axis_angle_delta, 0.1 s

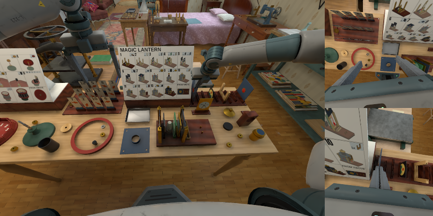R 695 -262 138, 42 -1 -91, -4 -100 -1, 2. L 584 218 309, 0 0 -100, 18 -98 0, 128. Base. Camera 134 -6 608, 65 -5 -76, -8 -100 0

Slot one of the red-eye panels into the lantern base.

right position: -0.1 0.0 5.3; rotation: -0.28 -0.95 0.15 0.1; gripper: 0.0
left position: -0.1 0.0 0.0
base: 0.0 0.0 0.0
